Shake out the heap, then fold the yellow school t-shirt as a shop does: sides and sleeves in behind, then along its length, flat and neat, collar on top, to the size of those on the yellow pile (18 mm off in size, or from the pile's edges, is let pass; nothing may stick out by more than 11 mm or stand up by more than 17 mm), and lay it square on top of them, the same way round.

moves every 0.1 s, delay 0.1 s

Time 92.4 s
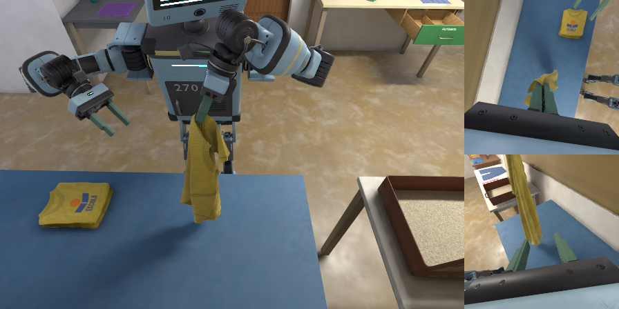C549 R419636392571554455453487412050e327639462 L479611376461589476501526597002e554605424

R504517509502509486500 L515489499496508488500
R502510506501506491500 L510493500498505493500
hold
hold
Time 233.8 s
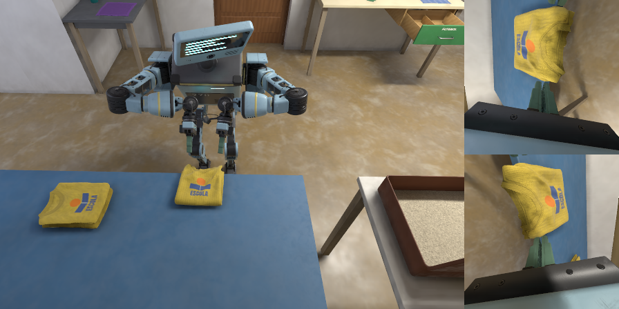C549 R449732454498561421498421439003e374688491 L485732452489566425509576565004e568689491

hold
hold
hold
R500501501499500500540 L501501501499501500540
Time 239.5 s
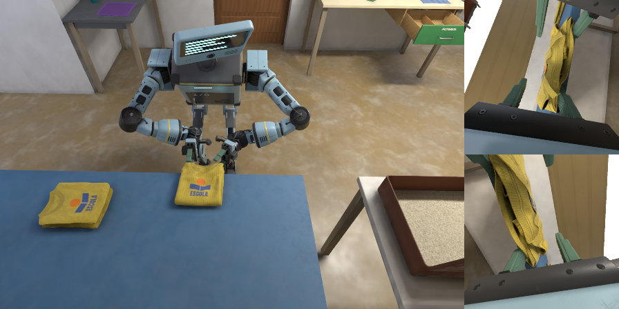C549 R449743441501492400500400508048e379715489 L479743442446492416496600494051e580722501

R500501499502500500500 L501501499502500499500
R500501499503500500500 L501500498502500499500
R500501499 L500501498502500499500
R500501499501500500500 L499501499501500499500
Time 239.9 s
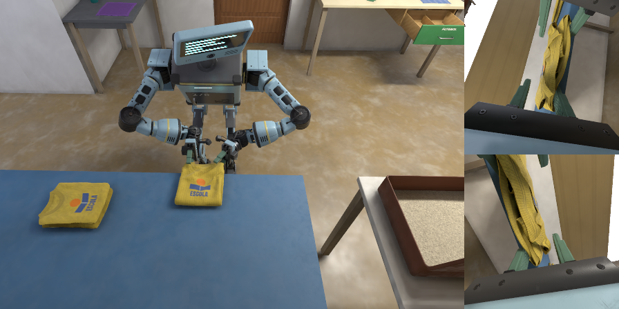C549 R449743441501496400500400504044e378715489 L479743441446496416497600497044e581721501

L500500500
hold
L500500500
hold
R500500500500500500497 L500501500500500500497
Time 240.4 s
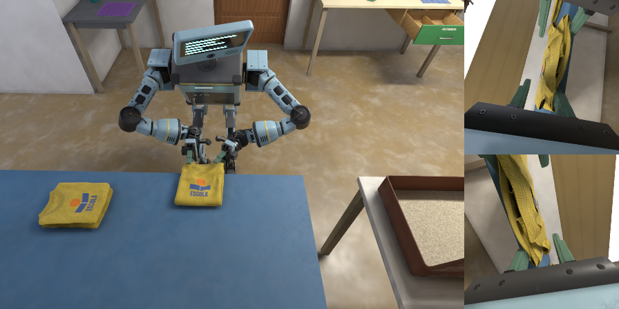C549 R449743440501496400500400504044e378715489 L479743441446496416498600497044e581721501

R500502500501500500500 L500503500
R500505500501500500497 L500505500501500499497
R500506499501500500497 L500506500
R500506499502500500500 L500506499501500499497
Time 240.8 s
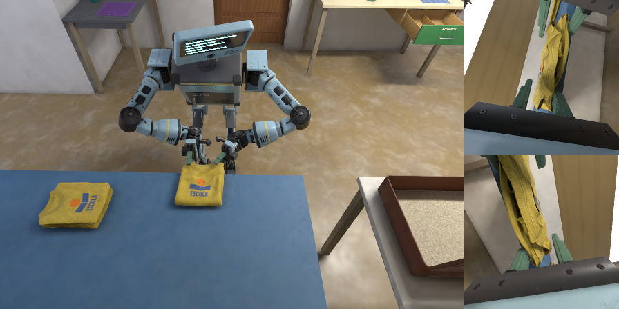C549 R449745440501497400500400503038e378715489 L479745441446498416499600498038e580721501

R500506500502500500497 L500506499502500499500e499498498
R500506500 L500505500502500499497e499497498
R500504500501500500497 L500503500e499499499
L500501500500500500497
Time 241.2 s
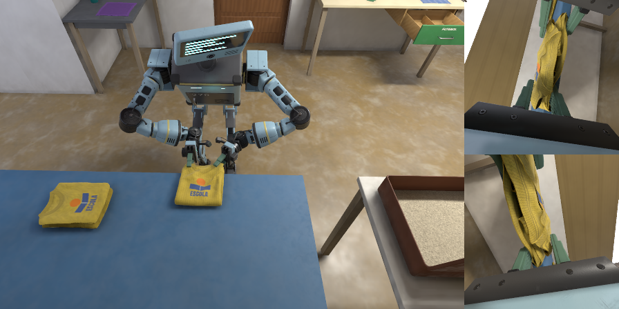C549 R449747440501499400500400501032e378717489 L479747441446500416500600500032e580721500

R500500500500500500497
L500500500500500500497
R500500500500500500497
L500500500500500500497
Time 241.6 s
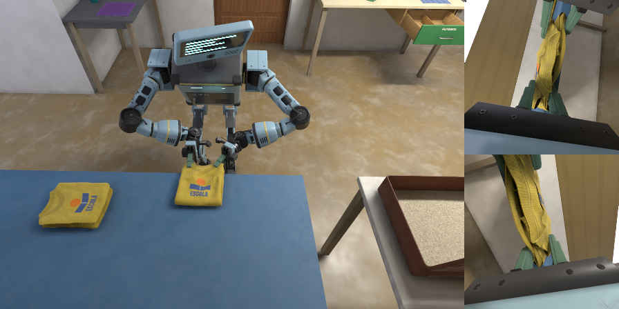C549 R449747440501500400500400500026e378717489 L479747441446500416500600500026e580721500

R500500500500500500497
L500500500500500500497
R500500500500500500497
L500500500500500500497
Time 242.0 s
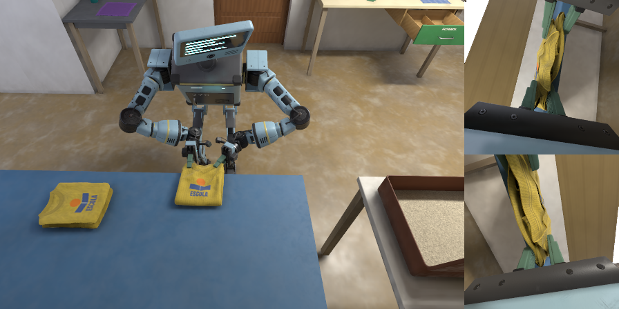C549 R449747440501500400500400500020e378717489 L479747441446500416500600500020e580721500

R500500500500500500497
L500500500500500500497
R500500500500500500497
L500500500500500500497
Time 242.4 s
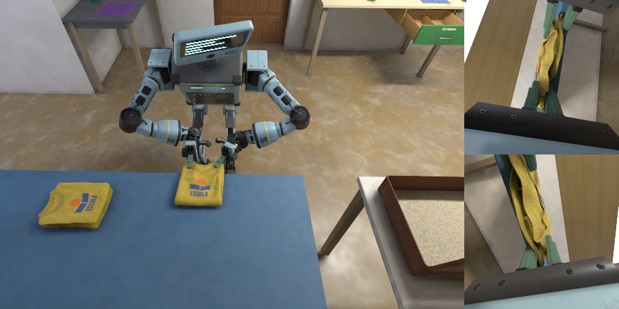C549 R449747440501500400500400500015e378717489 L479747441446500416500600500014e580721500

R500500500500500500497
L500500500500500500497
R500500500500500500497
L500500500500500500497
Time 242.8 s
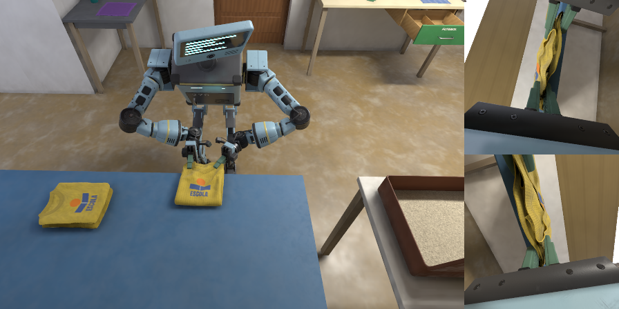C549 R449747440501500400500400500010e378717489 L479747441446500416500600500008e580721500

R500500500500500500497
hold
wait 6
R500491501e498492499 L500491500
R500481499501500500500e498484498 L500481499501500500500
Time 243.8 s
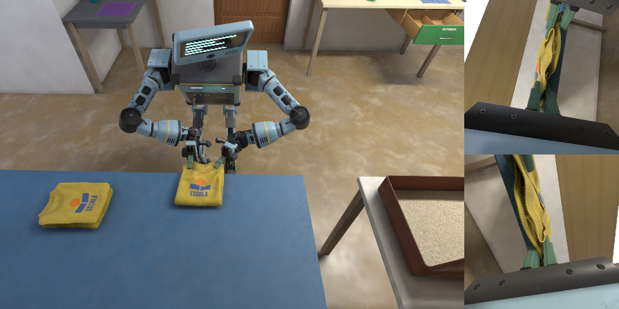C549 R449747440501500400500400500008e378717489 L479747441446500416500600500007e580721500

R499472493506500500500 L500472493505500500500
R499469487511500500500 L499469487511500499500
R499467484513500500500 L499466484513500499500e501457495
R499466484514500500500 L499466484514500499500e498454496
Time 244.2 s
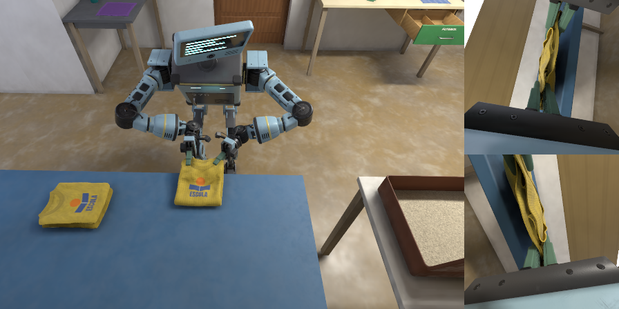C549 R448736437500508400500400492008e375708489 L479736438446507416500600509007e581712499

R499464483515500499500 L499465483515500499500e496452498
R499462482516500499500 L499463481516500499500e493447500
R498462481516500500500e498481503 L499462481516500499500e490444504
R499462482515500500500e501470504 L499462482516500499500e487442507
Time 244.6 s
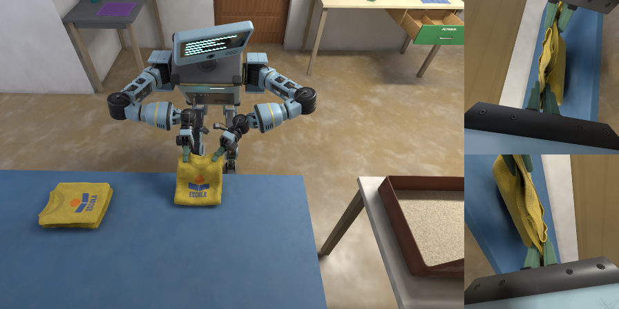C549 R448723431501528404499404472008e372694491 L479722431447523419501596527007e580690498

R499467484514500499500e504466504 L499467484515500499500e492467505
R499468487512500499500 L499469487513500500500e483453510
R499473488511500500500 L500474487512500500500e478448512
R498472489510500500500 L500469487510499499500e483467508
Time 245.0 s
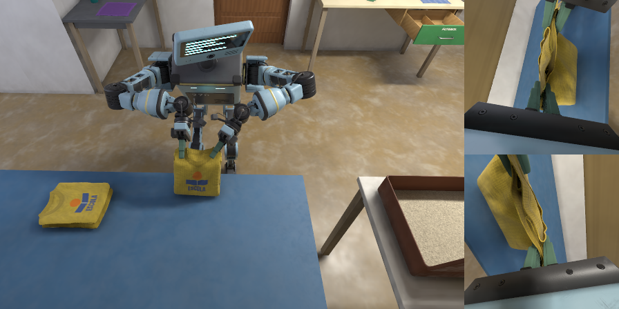C549 R448705423501550413499413450008e374683492 L478705423446543427501587550007e574669501

R500475489510500499500 L500474488510499499500e490492499
R500471490509500499500 L500471491510500500500e494504494
R500466494508500500500 L500467494509500500500e495508492
R499463497508500500500 L500463497508500499500e492509490
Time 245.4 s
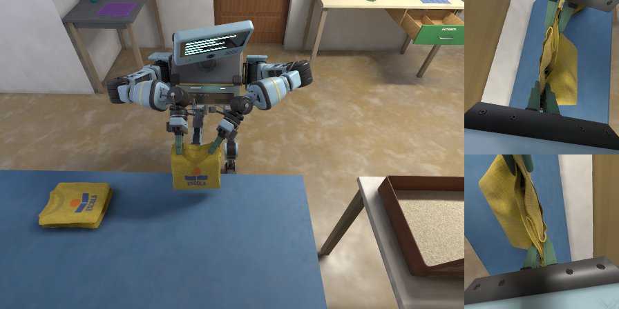C549 R448693418502562422498422438008e378675492 L478691418447553434501579562007e568662502

R500463498508500500500 L500463497508500499500e488506490
R500473498506500500500 L500474498507500500500e489504492
R500488499 L500488499
hold
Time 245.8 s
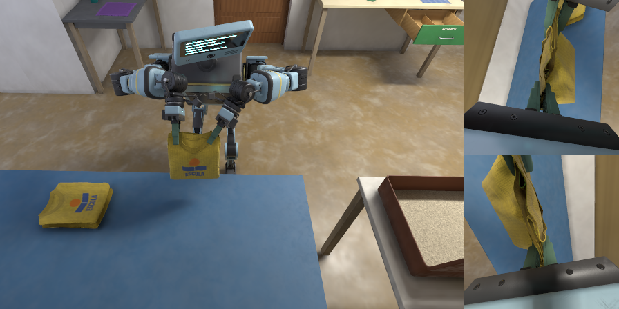C549 R448678417502571429498429429008e386667493 L478676417447560441502571570007e564665498

L500500500
hold
hold
hold
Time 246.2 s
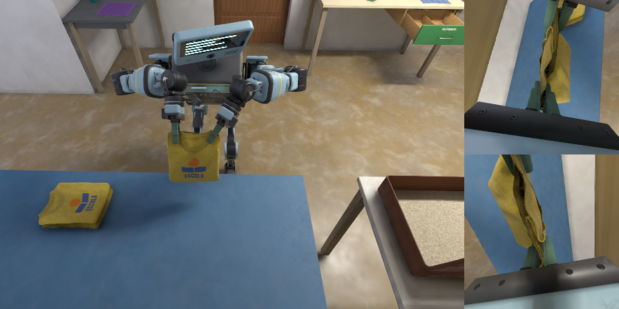C549 R448677417502571429498429429008e386667494 L478676417447561441502571571007e564665497

hold
hold
hold
hold
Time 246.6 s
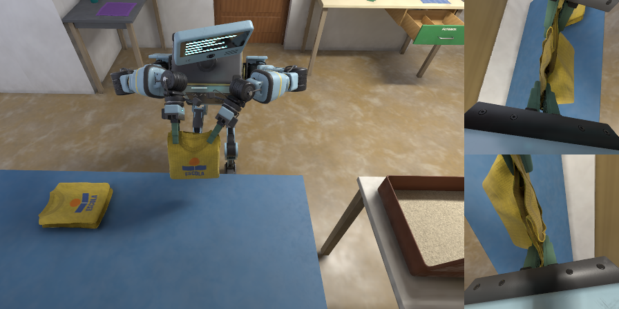C549 R448677417502571429498429429008e386667493 L478676417447561441502571571007e564665497

hold
hold
hold
hold
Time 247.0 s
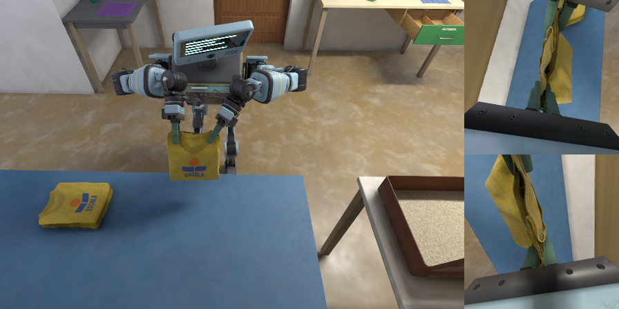C549 R447677417502571429498429429008e386667493 L478676417447561441502571571007e564665497

hold
hold
hold
B500498501
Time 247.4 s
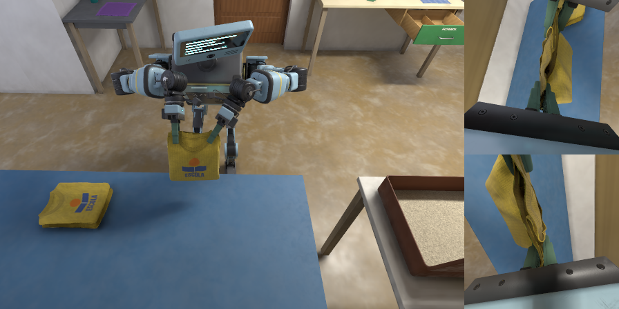C549 R447677417502571429498429429008e386667493 L478676417447561441502571571007e564665497

B500496502
B500495502
B499493503
B499492504
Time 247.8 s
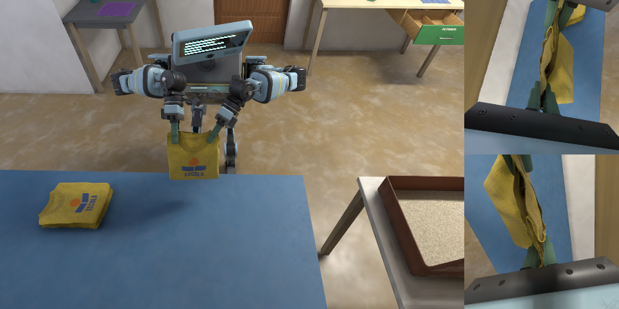C549 R447677417502571429498429429008e385667493 L477676417447561441502571571007e563665498

B499491504
B499490504
B499488505
B499486506
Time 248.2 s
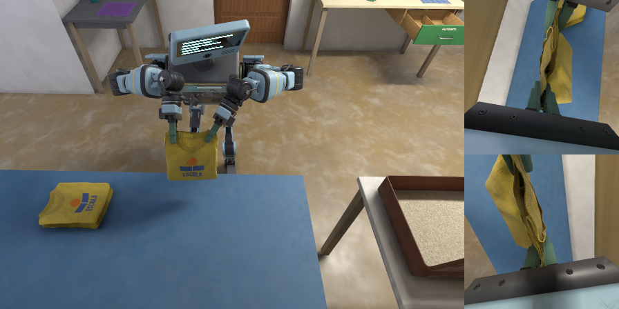C549 R445677417503571429499429429008e382667493 L476676418448561440501571571007e560665500

B499485507
B499484508
B499483508
B499481508
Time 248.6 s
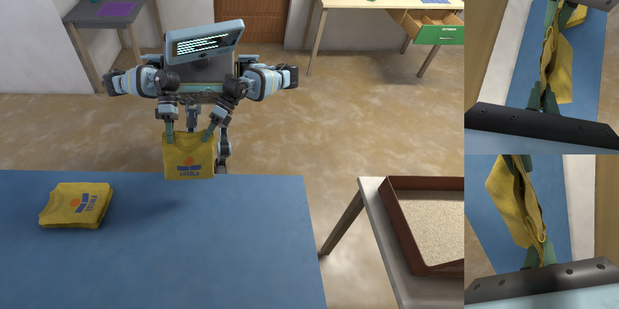C549 R442677417504571429501429429008e378667491 L472676419449561439499571571007e555665502

B499480509
B498479510
B498477510
B498476510
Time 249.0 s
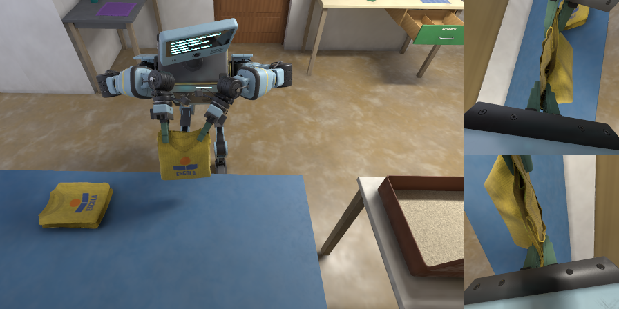C549 R438677417506571429503429429008e372667490 L468676420451561437497571571007e549665505

B498475511
B498474512
B499473512
B499472513
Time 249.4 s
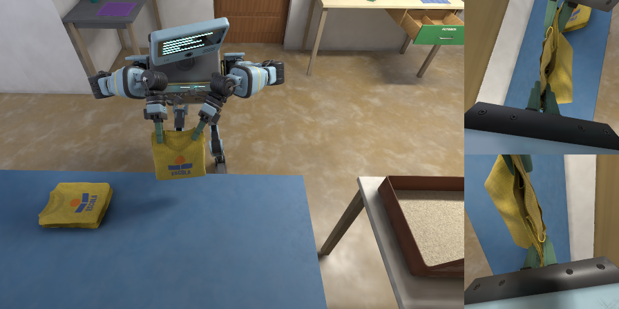C549 R433677417509571430505429430008e364667488 L463676421453561436495571570007e541665509

B498471513
B498470514
B498469514
B498468514
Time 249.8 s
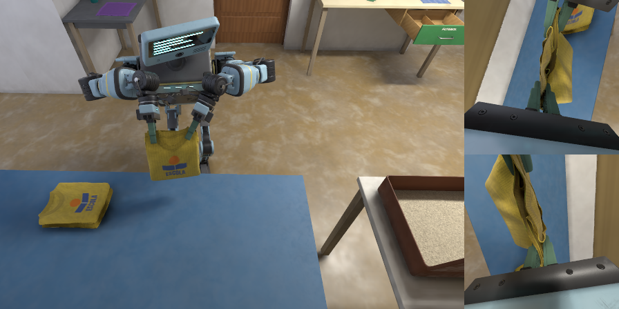C549 R428677417511571430508429430008e355667484 L458676421455561434493571570007e531665513

B497467514
B497466515
B498465516
B498465516
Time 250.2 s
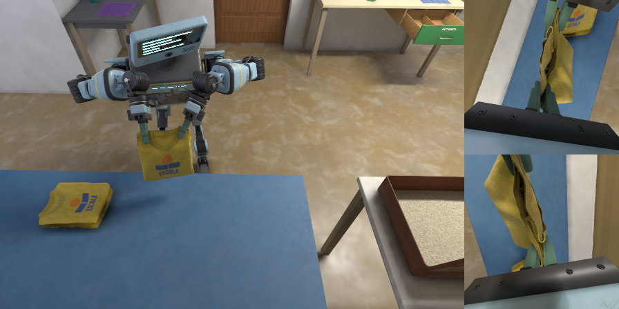C549 R420677417515571431511429430008e346667481 L450676423459561432489571570007e520665517

B498464516
B498463516
B497463517
B497462517
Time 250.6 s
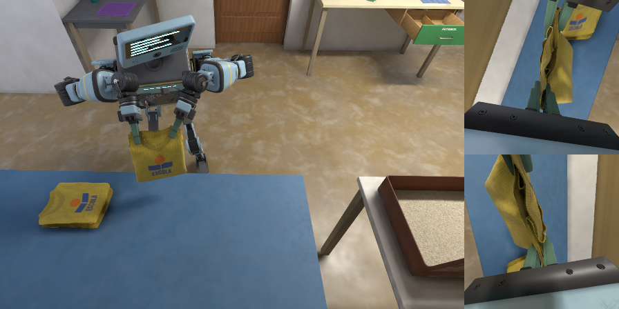C549 R413677416518571431515429431008e335667476 L442676423462561430486571569007e507665521

B498462517
B498462517
B498461518
B497460518
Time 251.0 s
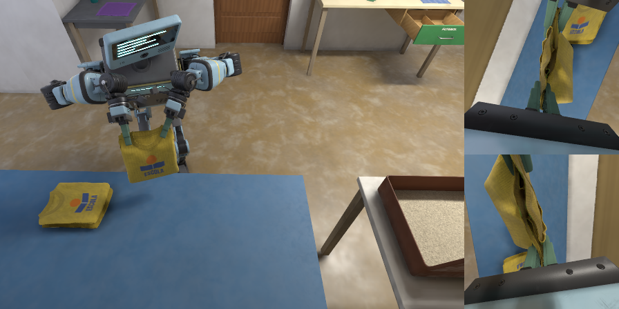C549 R405677414522571433518429432008e325667470 L434676423466561428482571568007e494665524

B497460518
B497460518
B498460518
B498459518
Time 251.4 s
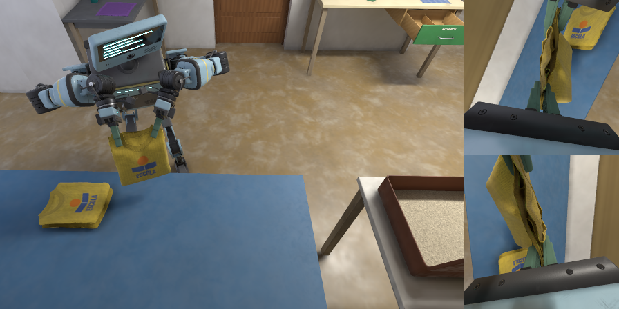C549 R398677413525571434521429433008e314667464 L427676423469561427479571567007e480665527

B497459518
B497459519
B498460518
B498460518
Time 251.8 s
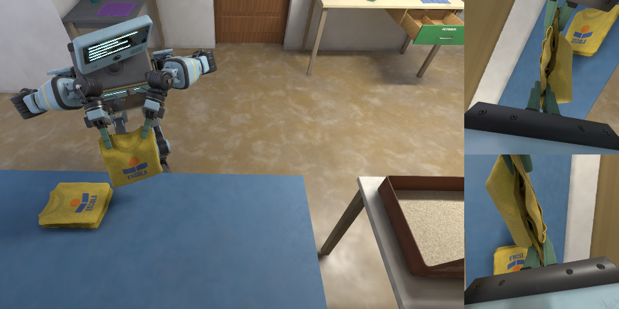C549 R389677410529571435526429434008e303667457 L417676422474561425474571566007e465665530

B497459518
B497459518
B497460518
B498460518
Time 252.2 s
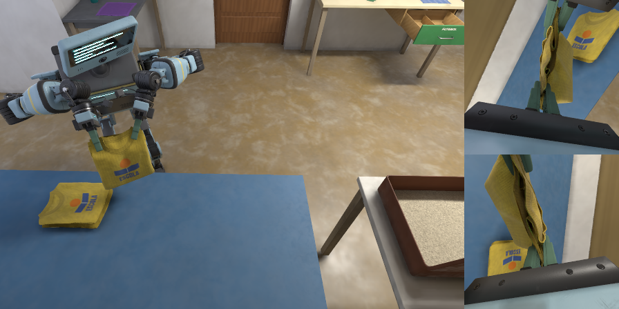C549 R382677407533571437529429436008e293667449 L409676421478561423471571564007e451665531

B498460518
B498461518
B497461518
B497462517
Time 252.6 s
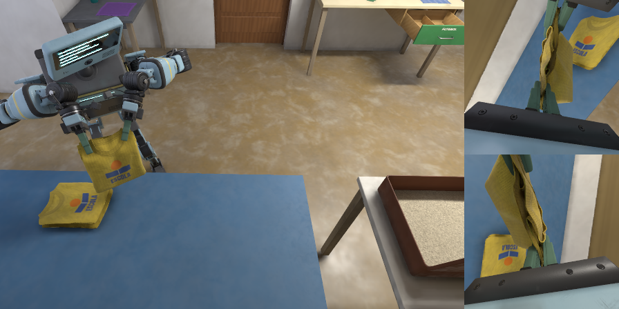C549 R374677404536571439533429437008e283667441 L401676419483561422467571563007e436665531

B498462517
B498463517
B497463516
B497464516
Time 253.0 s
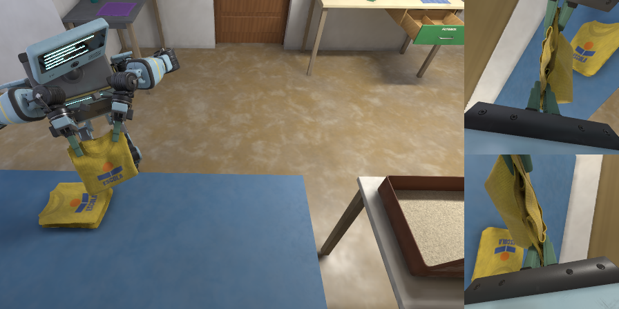C549 R368677401539571441536429439008e275667432 L393676417487561422464571561007e423665531

B498465516
B498465516
B498466515
B498467515
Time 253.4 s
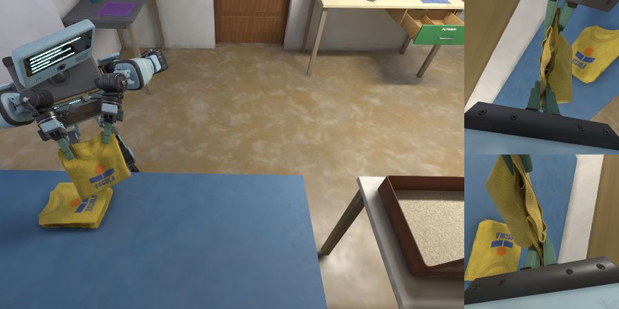C549 R362677398542571443539429441008e267667424 L386676415490561421461571559007e410665530

B498468514
B498469514
B498470514
B498471513
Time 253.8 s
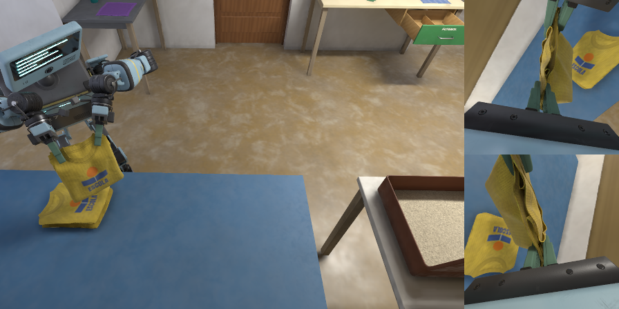C549 R356677394545571445542429443008e260667417 L379676413494561421458571557007e398665529

B498471513
B498472512
B498474512
B498475511
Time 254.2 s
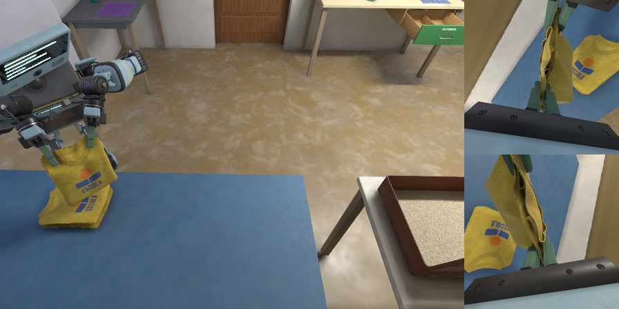C549 R351677390547571447544429445008e254667409 L374676410497561421456571555007e388665527

B498476511
B498477510
B499479509
B499480509
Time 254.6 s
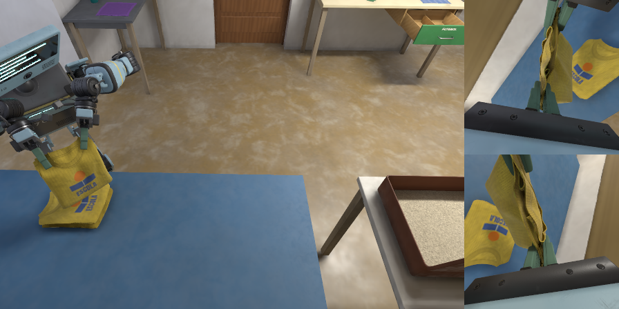C549 R347677388548571448546429446008e250667403 L369676408500561421454571554007e379665525

B499481509
B499482508
B499484507
B498485507
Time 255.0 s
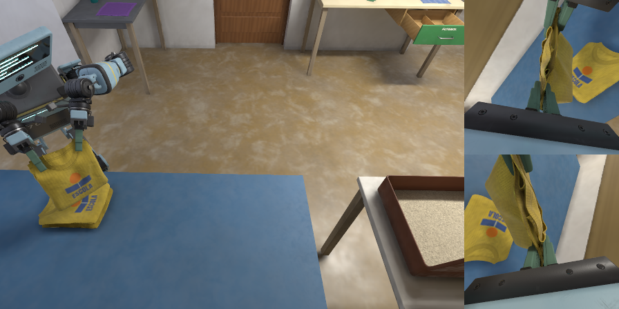C549 R344677385550571450547429447008e246667398 L365676406502561421453571553007e373665523

B499487506
B499488505
B499489505
B499490505
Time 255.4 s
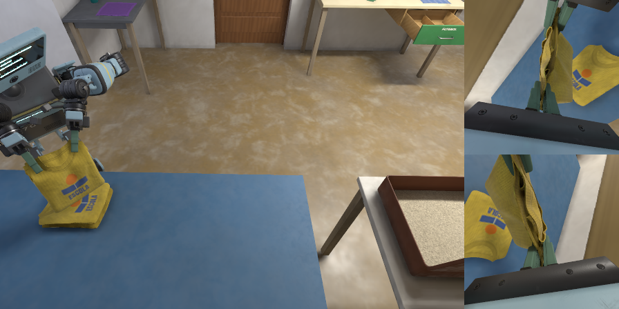C549 R341677383551571451548429448008e244667395 L363676405504561421452571552007e368665522

B500492504
B500494503
B499495502
B499496501
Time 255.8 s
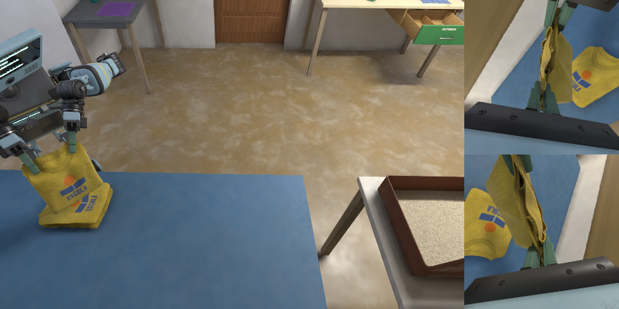C549 R340677382552571451549429449008e243667392 L361676404505561421451571551007e365665522

hold
hold
hold
hold
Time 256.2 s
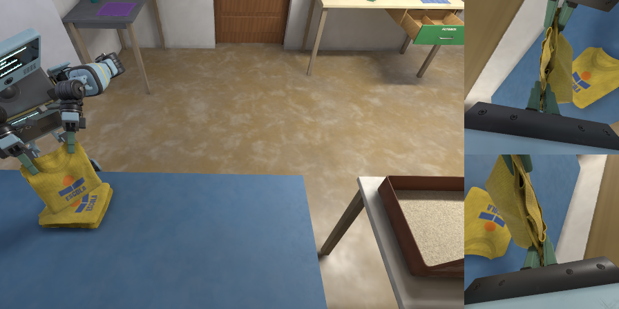C549 R340677382552571452549429449008e242667392 L361676404505561421451571551007e364665521

hold
hold
hold
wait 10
R506501498500494500500 L501501501500494500500e500500500
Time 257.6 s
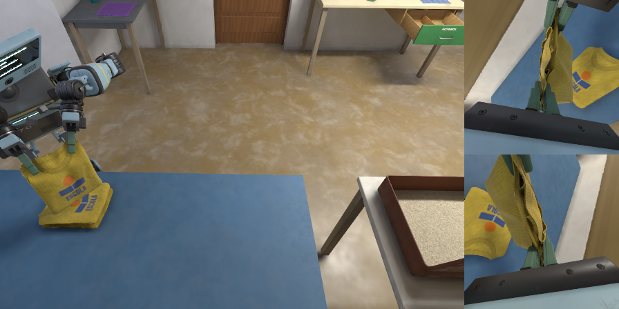C549 R340677382552571452549429449008e242667392 L361676404505561421451571551007e364665521

R511503497500489500500 L501503503500489500500e500500499
R512504496500487500500 L501504503500487500500e500501499
R513503496500487500500 L502503503500487500500e500502498
R513503496500487500500 L502503504500487500500e500503496
